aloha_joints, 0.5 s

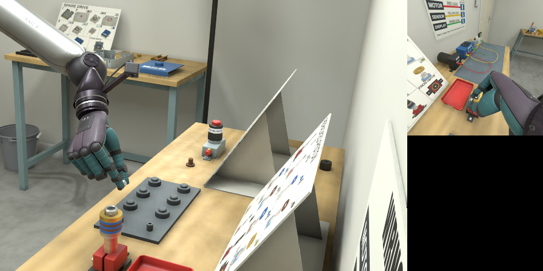R joints -27 34 -64 109 -23 50 143, 383 -317 165, 26 -46 -85, -86 -52 2, 4, tips 15 29 125, 17 52 126, 6 45 63, -10 42 56, -22 42 51. Torso joints 663. Base. Camera -58 -939 536, 68 65 -34, 71 -70 8
[-0.465, 0.594, -1.115, 1.907, -0.405, 0.870, 2.498, 0.04, 0.015, 0.029, 0.125, 0.017, 0.052, 0.126, 0.006, 0.045, 0.063, -0.010, 0.042, 0.056, -0.022, 0.042, 0.051, 0.663, 0.000, 0.000, 0.000]

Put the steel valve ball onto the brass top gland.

[-0.434, 0.622, -1.127, 1.995, -0.406, 0.766, 2.524, 0.00, 0.017, 0.041, 0.122, 0.017, 0.047, 0.124, 0.006, 0.045, 0.063, -0.010, 0.043, 0.055, -0.021, 0.042, 0.051, 0.663, 0.000, 0.000, 0.000]
